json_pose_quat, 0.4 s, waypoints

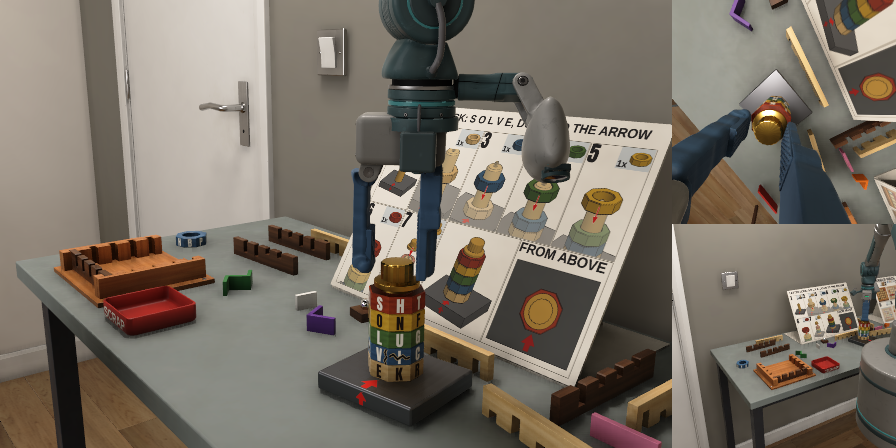R 621 -44 137, -1 0 -100, 94 -35 -1, 42. Base. Camera 421 -676 340, 18 95 -24, 98 -19 0
{"arm": {"position": [0.621, -0.044, 0.137], "rotation": [0.000, -0.821, -0.570, 0.005], "gripper": 0.042}, "base": [0.000, 0.000, 0.000]}

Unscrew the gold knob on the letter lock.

{"arm": {"position": [0.612, -0.052, 0.137], "rotation": [-0.001, -0.967, -0.256, 0.005], "gripper": 0.002}}
